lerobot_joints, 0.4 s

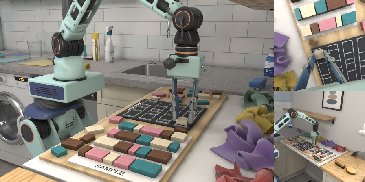R joints 21 42 12 78 -9 61 -97, 599 -136 46, 0 0 -100, -100 0 0, 35. Torso joints 347. Base. Camera 827 -864 325, -45 85 -26, 88 47 0
{"j1.pos": 21.2, "j2.pos": 41.8, "j3.pos": 12.2, "j4.pos": 78.4, "j5.pos": -9.4, "j6.pos": 60.6, "j7.pos": -97.1, "grip.pos": 25, "t1.pos": 347.2, "forward.pos": 0.0, "left.pos": 0.0, "turn_left.pos": 0.0}

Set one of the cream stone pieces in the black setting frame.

{"j1.pos": 21.2, "j2.pos": 42.1, "j3.pos": 12.2, "j4.pos": 78.8, "j5.pos": -9.5, "j6.pos": 59.8, "j7.pos": -97.1, "grip.pos": 21, "t1.pos": 347.2, "forward.pos": -0.1, "left.pos": 0.0, "turn_left.pos": 0.0}
